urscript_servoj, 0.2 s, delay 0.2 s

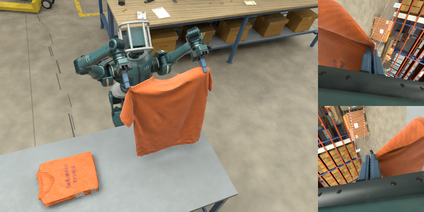R joints 146 28 -89 66 -93 88 -52, 524 -191 1549, 86 0 -51, -51 1 -86, 2. L joints 155 31 -106 66 -80 79 -56, 527 224 1549, 86 -1 -50, 50 0 86, 3. Torso joints 436. Base. Camera 1332 -424 2407, -58 30 -76, 36 93 9
servoj([2.5455, 0.4930, -1.5521, 1.1467, -1.6155, 1.5384, -0.9054]) # right
rq_move(251) # right
servoj([2.7045, 0.5435, -1.8573, 1.1594, -1.3968, 1.3778, -0.9845]) # left
rq_move(249) # left
set_torso([0.436])
set_base([0.000, 0.000, 0.0000])

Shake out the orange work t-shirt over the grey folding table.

servoj([2.5943, 0.3963, -1.5307, 0.9475, -1.6046, 1.5911, -1.0098]) # right
rq_move(254) # right
servoj([2.7200, 0.4518, -1.8193, 0.9630, -1.3741, 1.4537, -1.0858]) # left
rq_move(254) # left
set_base([0.000, 0.000, 0.0001])
